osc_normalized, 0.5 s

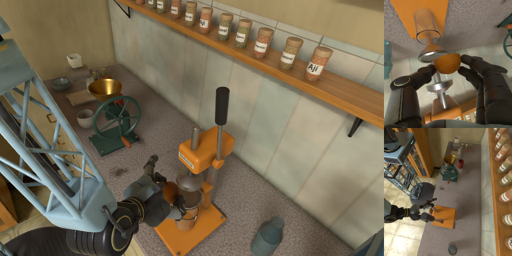R 517 -450 242, 76 31 -58, -17 94 29, 50, tips 0 -39 175, 30 36 178, 0 34 178, -30 95 176. Camera 277 -759 799, 54 55 -64, 76 -64 9

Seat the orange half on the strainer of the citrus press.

[0.251, -0.136, -0.100, -0.012, -0.004, -0.110, 0.55, 0.000, 0.000, 0.000, 0.000, 0.000, 0.000, 0.000, 0.000, 0.000, 0.000, 0.000, 0.000]
